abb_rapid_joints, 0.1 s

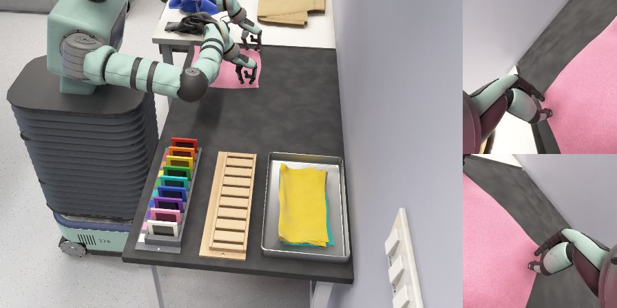R joints 94 32 -74 101 79 -106 124, 549 25 16, -1 0 -100, 100 0 -1, 7, tips 13 25 105, 14 53 106, 5 37 58. L joints 75 77 -64 120 72 -77 92, 554 236 15, -1 0 -100, -100 1 1, 11, tips 13 -23 104, 14 -54 105, 5 -37 57. Torso joints 136. Base. Camera 621 -1311 973, -7 71 -70, 100 9 0
T_ROB_R: MoveAbsJ [93.7,31.7,-73.9,100.9,78.8,-106.3,123.7], vmax, fine, tool0;
T_ROB_R: g_MoveTo 6.8;
T_ROB_R: Set_thumb [12.9,25.5,104.8];
T_ROB_R: Set_index [14.0,53.1,106.3];
T_ROB_R: Set_middle [5.3,36.7,57.9];
T_ROB_L: MoveAbsJ [75.0,76.8,-64.4,119.6,72.2,-77.4,91.5], vmax, fine, tool0;
T_ROB_L: g_MoveTo 10.6;
T_ROB_L: Set_thumb [13.0,-22.5,104.3];
T_ROB_L: Set_index [13.5,-54.3,105.4];
T_ROB_L: Set_middle [5.5,-37.1,56.9];
Set_torso [136.4];
Set_base [0.0,0.0,0.0];

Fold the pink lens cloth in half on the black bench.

T_ROB_R: MoveAbsJ [94.3,31.4,-73.5,99.9,79.6,-106.3,123.0], vmax, fine, tool0;
T_ROB_R: g_MoveTo 20.6;
T_ROB_R: Set_thumb [12.4,16.0,104.5];
T_ROB_R: Set_index [12.8,62.0,105.6];
T_ROB_R: Set_middle [5.2,36.0,61.9];
T_ROB_L: MoveAbsJ [75.7,77.1,-64.1,119.7,73.5,-77.9,91.3], vmax, fine, tool0;
T_ROB_L: g_MoveTo 20.4;
T_ROB_L: Set_thumb [13.0,-16.6,104.5];
T_ROB_L: Set_index [13.3,-62.1,105.7];
T_ROB_L: Set_middle [5.5,-37.1,58.9];
